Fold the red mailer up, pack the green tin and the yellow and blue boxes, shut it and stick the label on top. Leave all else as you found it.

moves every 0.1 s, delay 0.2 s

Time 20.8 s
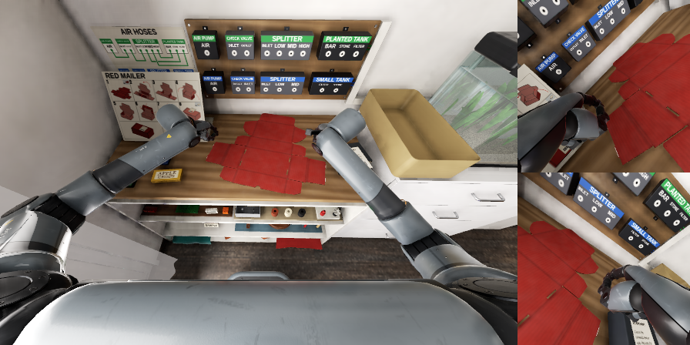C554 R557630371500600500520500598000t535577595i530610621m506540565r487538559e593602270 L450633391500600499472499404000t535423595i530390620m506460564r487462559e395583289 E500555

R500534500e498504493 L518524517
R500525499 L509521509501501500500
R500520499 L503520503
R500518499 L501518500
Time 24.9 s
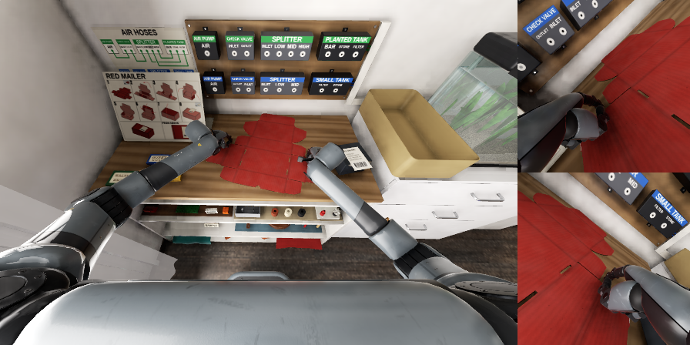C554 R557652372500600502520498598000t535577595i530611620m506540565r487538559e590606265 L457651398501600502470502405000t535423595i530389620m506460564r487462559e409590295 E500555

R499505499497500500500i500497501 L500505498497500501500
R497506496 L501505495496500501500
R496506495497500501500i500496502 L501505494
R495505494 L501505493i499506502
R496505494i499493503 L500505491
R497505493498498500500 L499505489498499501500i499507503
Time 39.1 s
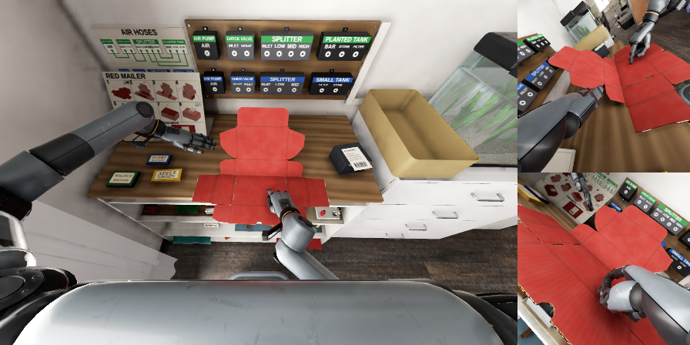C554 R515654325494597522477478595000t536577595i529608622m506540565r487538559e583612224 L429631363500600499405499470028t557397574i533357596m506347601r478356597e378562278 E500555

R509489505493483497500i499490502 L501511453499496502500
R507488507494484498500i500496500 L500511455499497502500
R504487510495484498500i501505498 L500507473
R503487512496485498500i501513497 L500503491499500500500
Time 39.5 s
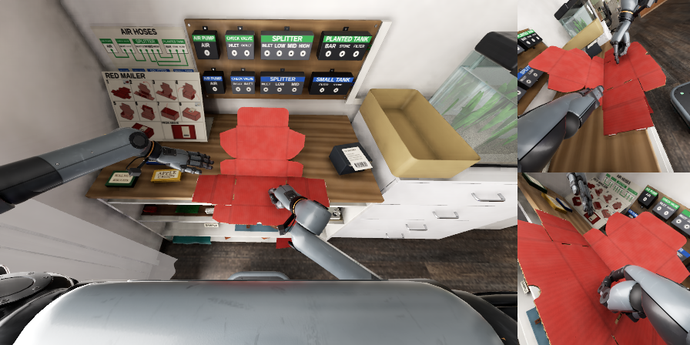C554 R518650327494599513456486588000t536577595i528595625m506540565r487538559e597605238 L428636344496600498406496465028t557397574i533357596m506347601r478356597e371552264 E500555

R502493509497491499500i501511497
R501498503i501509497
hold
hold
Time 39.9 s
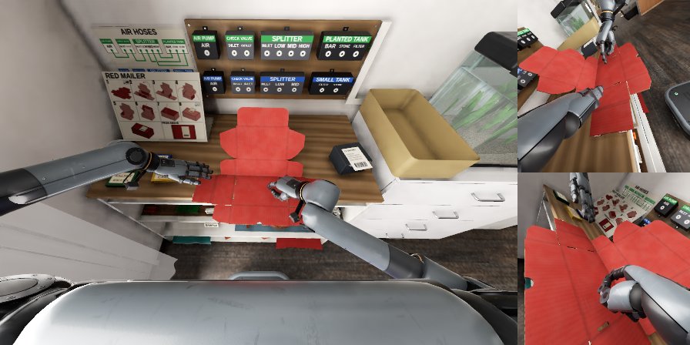C554 R519646330494600507441491580000t536577595i529606622m506540565r487538559e603599247 L428637339496600497407495465028t557397574i533357596m506347601r478356597e371551263 E500555

Ri500501500
hold
hold
R500500501
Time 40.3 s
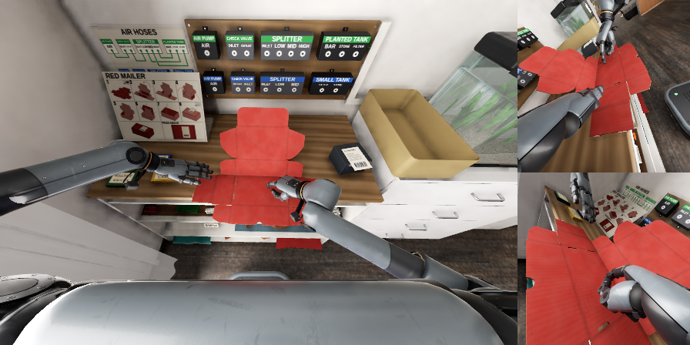C554 R520646330494600507441491580000t536577595i530610620m506540565r487538559e603599247 L428637340496600497406495465028t557397574i533357596m506347601r478356597e371551263 E500555

hold
hold
hold
Lt503506503m500512511r501511511
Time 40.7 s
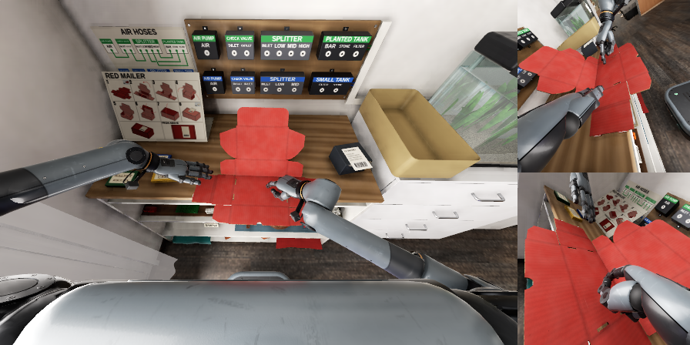C554 R520646330494600507441491580000t536577595i530610621m506540565r487538559e603599247 L428637340496600497406495465028t557397574i533357596m506347601r478356597e371551263 E500555

Lm500513512r501512512
Lt502507502m500513512r501513511
Lt501508502m500514510r501514510
Lt500509502m500515509r501514509
Lt500509501m500515508r501515508
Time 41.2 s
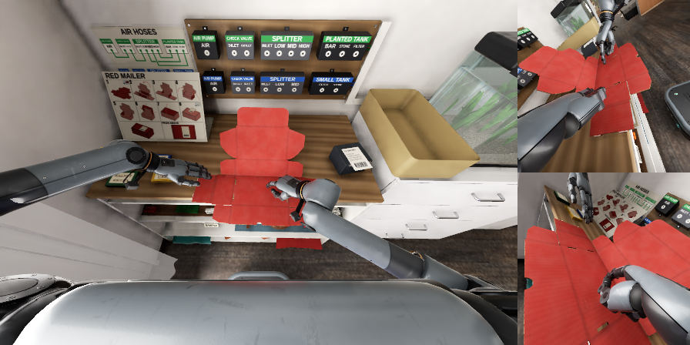C554 R520646330494600507441491580000t536577595i530610621m506540565r487538559e603599247 L428637340496600497406495465027t559403577i533357596m506361615r480369610e371551263 E500555

Lt497507501m500516507r502515507
Lt495505500m500516506r502515506
Lt495503501m500516505r502516505
Lt495502501m500517504r502516504
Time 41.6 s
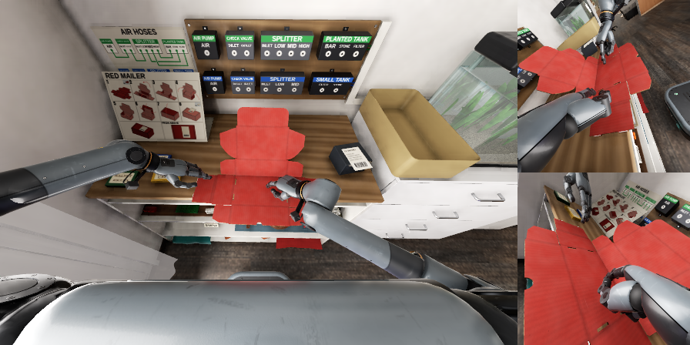C554 R519646330494600507441491580000t536577595i530610621m506540565r487538559e603599247 L428637340496600497406495465027t557413578i533357596m506381625r482388620e371551263 E500555

Lt496502502m500517503r502516503
Lt497502503m500517502r501516501
Lt497501503m500517500r501516500
Lt497501503m500517499r501516499
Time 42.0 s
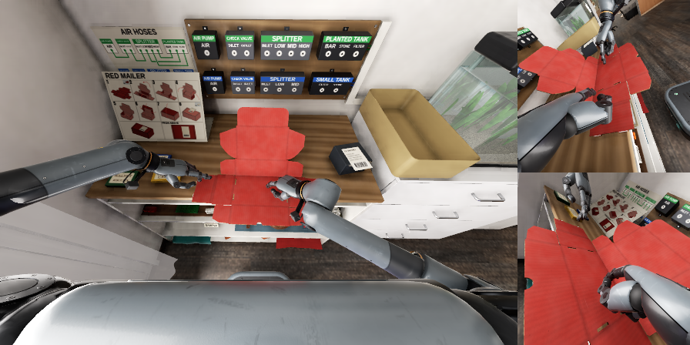C554 R519646330494600507441491580000t536577595i530610621m506540565r487538559e603599247 L428637340496600497406495465019t551416580i533357596m506403630r484409625e371551263 E500555

L499499500t496501502m500516498r501516498
Lt496501502m500516497r501515497
Lt496501502m500516496r501515496
Lt496500502m500515495r501515495
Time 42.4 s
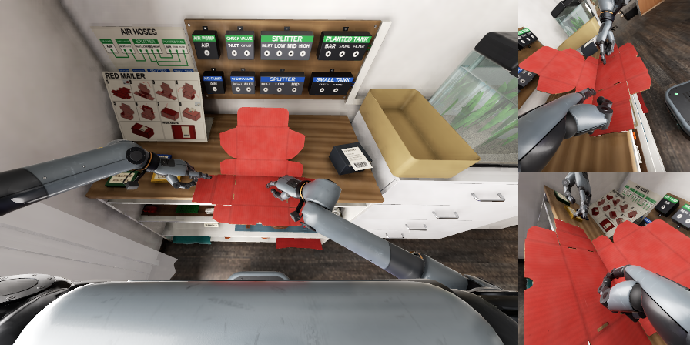C554 R519646330494600507441491580000t536577595i530610621m506540565r487538559e603599247 L428637340496600497406495465009t546418584i533357596m506427629r486432623e371551263 E500555

Lt496500502m500515494r501514494
Lt496500502m500514493r501514493
Lt496500501m500514492r501513493
R500500502 L500500502t496500501m500513492r501512492 B498500500
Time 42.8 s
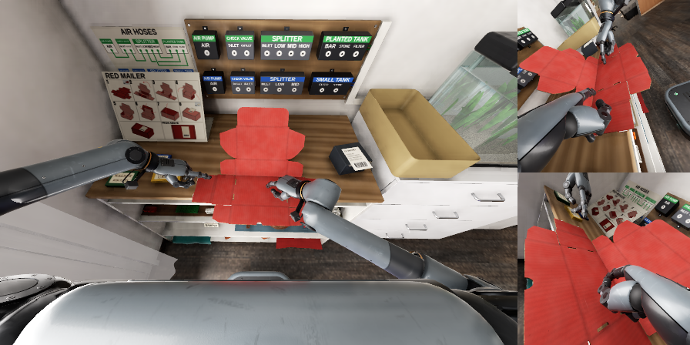C554 R520646330494600507441491580000t536577595i530610621m506540565r487538559e603599247 L428637340496600497406495465001t542418586i533357596m506444623r487448617e371551263 E500555

R500500505 L500500505t496500501m500512491r501512491 B495500500
R500500507 L500499506t496500501m500511490r501511490 B493500500
R500500508 L501499508t497500500m500511490r501510490 B492500500
R500500510 L501499510t498500500m500510489r501509489 B490500500
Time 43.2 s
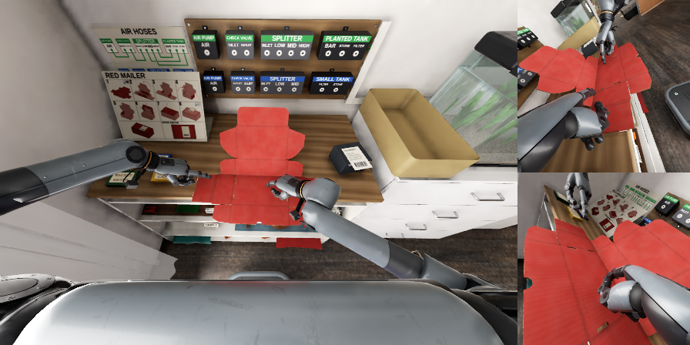C554 R519646332494600507441491580000t536577595i530610621m506540565r487538559e603600249 L428637341496600497407495465000t536418588i533357596m506462610r488466605e371552264 E500555

R500500512 L500500512m500508489r501508489 B488500500
R501500513 L500500513m500505492r500505491 B486500500
R500499514 L500500513m500502494r500503493 B485500500
R500499514 L500500514m500500495r500501494 B485500500
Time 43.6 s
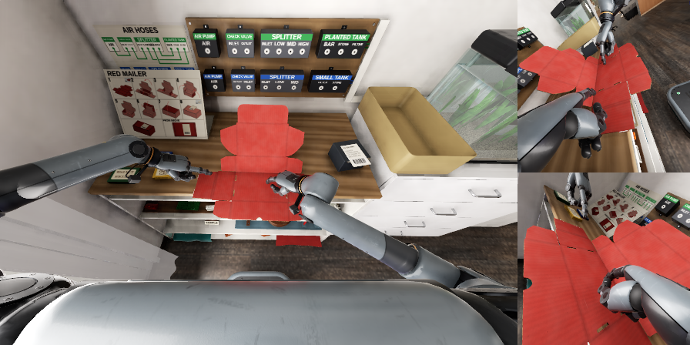C554 R520646336494600507441491580000t536577595i530610621m506540565r487538559e602600252 L428637346496600497407495465000t534418588i533357596m506472598r489475593e373555266 E500555

R500499515 L500500515m500500495r500500495 B485500500
R500500515 L500500516m500500495r500500495 B485500500
R500500515 L500500515m500500495r500499496 B485500500
R500500514 L500499513m500499495r500499496 B486500500
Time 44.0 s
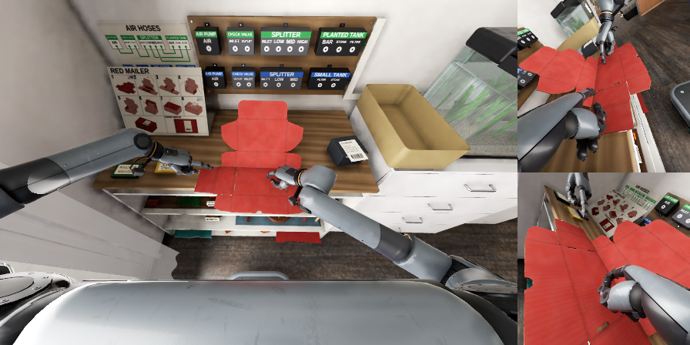C554 R520646343494600507441491580000t536577595i530610621m506540565r487538559e601600257 L428637353496600497406495465000t534418588i533357596m506473591r489477585e375559271 E500555

R500499513 L501500512m500499496r500499496 B487500500
R500500511 L500500512m500499496r500499496 B488500500
R500500510 L500500511m500499496r500499496 B489500500
R500500508 L500500508m500499496r500499496 B491500500
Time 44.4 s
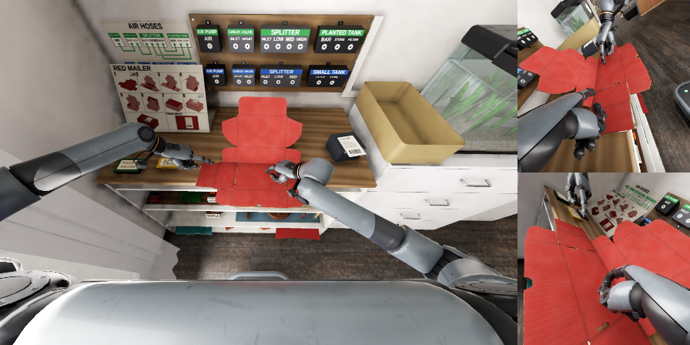C554 R520646349494600507441491580000t536577595i530610621m506540565r487538559e599600262 L428637359496600497406495465000t534418588i533357596m506473585r489476580e377562275 E500555

R500499506 L500500506m500498496r500499496 B493500500
R500500504 L500500504m500498496r500498496 B496500500
R500500503 L500500502m500498496r500498496
Lm500498496r500498496
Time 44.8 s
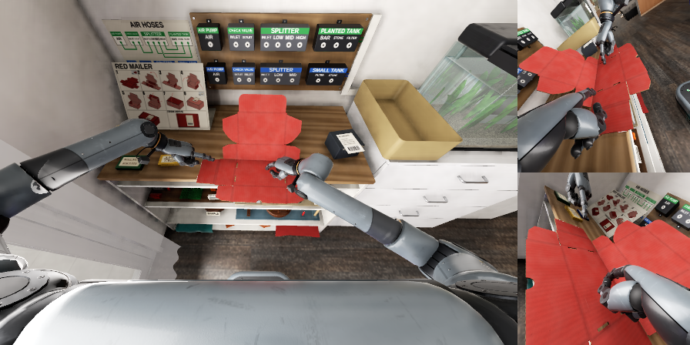C554 R520646352494600507441491580000t536577595i530610621m506540565r487538559e599599265 L428636362496600497406495465000t534418588i533357596m506470579r488474574e378563278 E500555

Lm500498496r500498496
Lm500498496r500498496
R500500499 Lm500498496r500498496
Lm500498496r500497497
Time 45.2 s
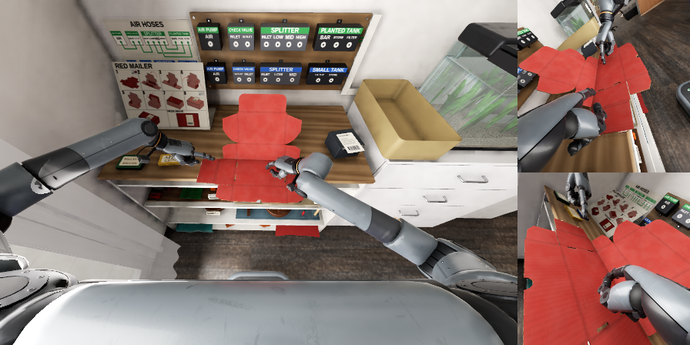C554 R520646353494600507441491580000t536577595i530610621m506540565r487538559e598599265 L428637362496600497407495465000t534418588i533357596m506468574r488472569e378563278 E500555

Lm500497497r500497497
Lm500497497r500497497
Lm500497497r500497497
Lm500497497r500497497
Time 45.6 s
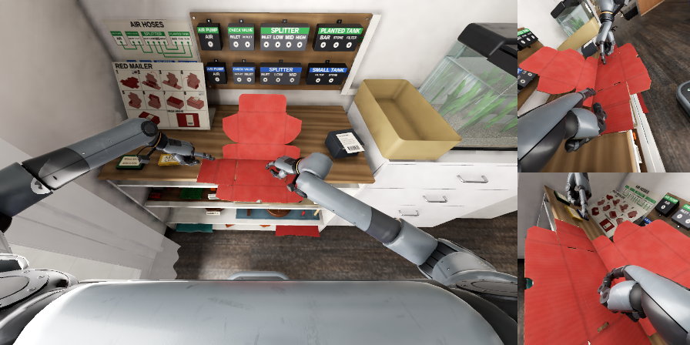C554 R520646353494600507441491580000t536577595i530610621m506540565r487538559e598599265 L428637362496600497407495465000t534418588i533357596m506464569r488468564e378563278 E500555

Lm500497497r500497497
R501499502499495499500 L509502488500498500500m500497497r500497497
R503499506499488498500 L520506472501494500500
R505498508499485497500 L526508462501492499500
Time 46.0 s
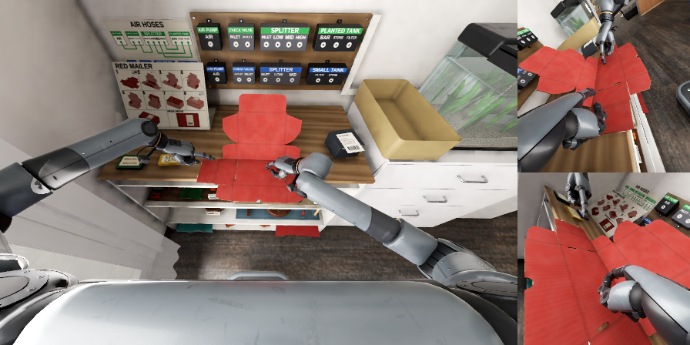C554 R520646353494600506438492578000t536577595i530610621m506540565r487538559e599598266 L430637360496600497407495464000t534418588i533357596m506460565r487464560e378562276 E500555

R505497508498484496500 L529507460501492499500
R503497509498484497500 L529507461501492499500
R503497510498484497500 L529509461501493499500
R503498510498484497500 L529509461501493499500
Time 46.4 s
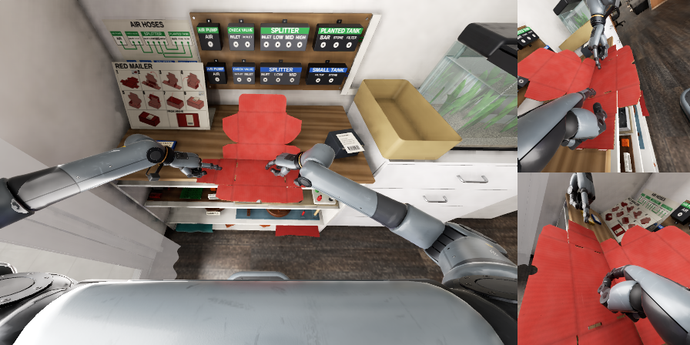C554 R521645356498600503423496564000t536577595i530610621m506540565r487538559e602590276 L440640345497600498411496454000t534418588i533357596m506459564r487463559e373559267 E500555

R502498510498484497500 L530508460501492499500
R501498509498484497500 L530508461501492499500
R500498509498484497500 L531509463501492499500
R499501510498484497500 L532509468501493499500
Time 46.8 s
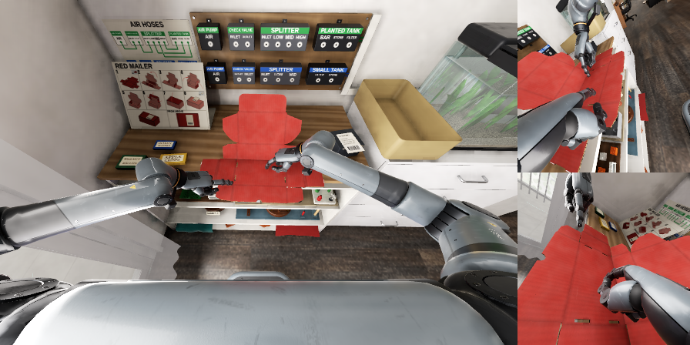C554 R523645360502600500410501543000t536577595i530610621m506540565r487538559e600584285 L453643328499600499417498444000t534418588i533357596m506459564r487463559e372564258 E500555

R499504510498485497500 L534510474501495499500
R499509507499490497500 L537513479501496499500
R501513503500496499500 L538516483501496499500
R502515500500499500500 L534518487501496499500
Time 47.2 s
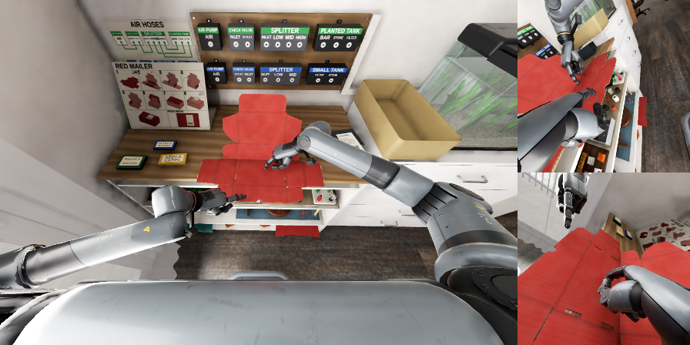C554 R523646364506600499402506521000t536577595i530610621m506540565r487538559e595582292 L468648314500600500423500436000t534418588i533357596m506459564r487463559e378582250 E500555

R503514499 L527521490501497499500
R503515498 L520529493501497499500
R504520498 L514537497502496499500
R503520498i500497501 L509529499
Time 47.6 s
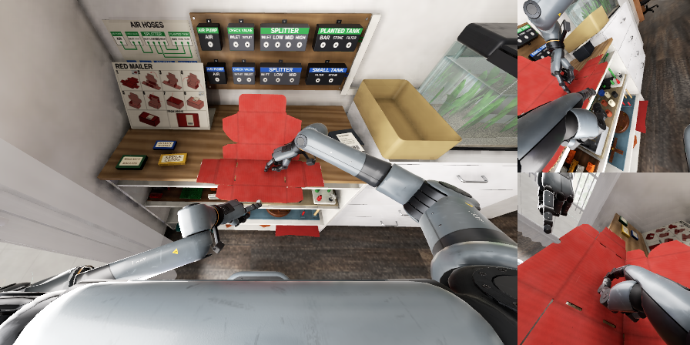C554 R523650366504600500402504519000t536577595i530613620m506540565r487538559e593584292 L482659309502600502428502431000t534418588i533357596m506459564r487463559e388597246 E500555

L503512501
R499517499 L499503502
hold
Ri499494503
